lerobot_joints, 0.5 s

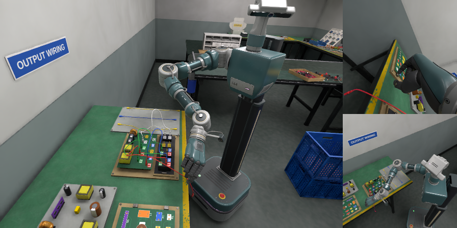R joints 80 14 -102 93 15 -47 56, 601 174 874, 52 3 -85, 53 78 35, 10, tips 15 29 124, 15 65 125, 7 43 74, -10 40 66, -22 39 59. Torso joints 654. Base. Camera 942 457 1425, -55 -64 -54, -78 62 5
{"j1.pos": 79.9, "j2.pos": 13.5, "j3.pos": -102.1, "j4.pos": 93.0, "j5.pos": 15.1, "j6.pos": -46.8, "j7.pos": 56.0, "grip.pos": 10, "thumb_x.pos": 15.0, "thumb_y.pos": 29.3, "thumb_z.pos": 124.2, "index_x.pos": 15.4, "index_y.pos": 64.8, "index_z.pos": 125.1, "middle_x.pos": 6.6, "middle_y.pos": 43.2, "middle_z.pos": 74.0, "ring_x.pos": -9.8, "ring_y.pos": 40.4, "ring_z.pos": 65.8, "little_x.pos": -21.6, "little_y.pos": 38.7, "little_z.pos": 59.4, "t1.pos": 653.9, "forward.pos": 0.0, "left.pos": 0.0, "turn_left.pos": 0.0}

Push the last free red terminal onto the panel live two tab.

{"j1.pos": 68.5, "j2.pos": 10.0, "j3.pos": -81.8, "j4.pos": 92.5, "j5.pos": 32.4, "j6.pos": -66.8, "j7.pos": 35.6, "grip.pos": 10, "thumb_x.pos": 14.9, "thumb_y.pos": 28.9, "thumb_z.pos": 124.3, "index_x.pos": 15.8, "index_y.pos": 64.5, "index_z.pos": 125.4, "middle_x.pos": 6.6, "middle_y.pos": 43.1, "middle_z.pos": 73.7, "ring_x.pos": -9.9, "ring_y.pos": 40.4, "ring_z.pos": 65.2, "little_x.pos": -21.2, "little_y.pos": 39.1, "little_z.pos": 59.1, "t1.pos": 653.7, "forward.pos": 0.0, "left.pos": 0.0, "turn_left.pos": 0.0}
